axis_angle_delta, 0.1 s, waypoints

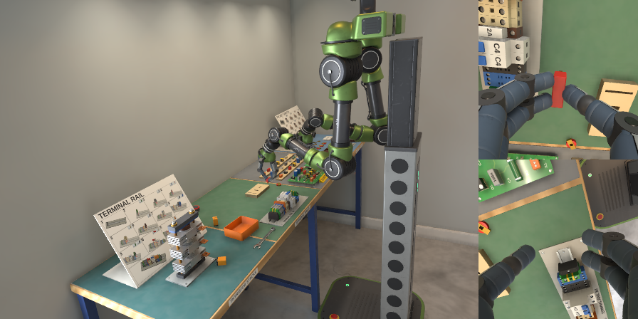R 359 -117 183, 0 0 -100, -97 26 0, 45, tips 0 -31 146, 12 31 147, -12 30 147. L 478 96 144, 1 -1 -100, 100 0 1, 7, tips 0 12 144, 12 -12 146, -12 -12 146. Base. Camera -264 1555 779, 50 -81 -31, -86 -49 -10

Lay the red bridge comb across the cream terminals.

right position: 0.0 0.0 0.0; rotation: -0.45 0.59 0.67 0.2; thumb: 0.0 0.0 0.0; index: 0.0 0.1 0.0; middle: 0.0 -0.1 0.0
left position: -8.1 5.9 1.9; rotation: 0.21 0.37 -0.90 1.3; gripper: 0.0; thumb: 0.0 -1.1 -0.4; index: 0.0 1.0 -0.4; middle: 0.0 1.0 -0.5
base: 0.0 0.0 0.0
